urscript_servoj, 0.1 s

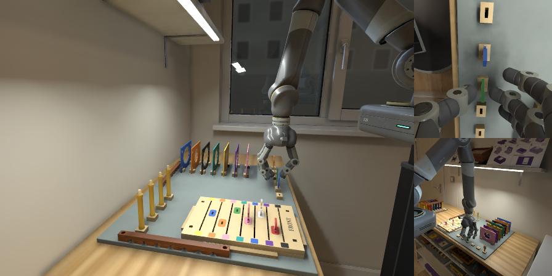R joints 44 35 14 137 -46 14 20, 365 -175 62, 0 0 -100, 97 -24 0, 16, tips 0 -21 176, 30 37 178, 0 19 178, -30 37 178. Torso joints 834. Base. Camera 652 612 361, -3 -98 -21, -100 3 1
servoj([0.7621, 0.6059, 0.2518, 2.3878, -0.7956, 0.2482, 0.3496])
rq_move(228)
set_thumb([0.000, -0.021, 0.176])
set_index([0.030, 0.037, 0.178])
set_middle([0.000, 0.019, 0.178])
set_ring([-0.030, 0.037, 0.178])
set_torso([0.834])
set_base([0.000, 0.000, 0.0000])

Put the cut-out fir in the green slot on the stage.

servoj([0.7545, 0.6045, 0.2457, 2.3915, -0.7967, 0.2431, 0.3557])
set_base([0.000, 0.000, -0.0003])
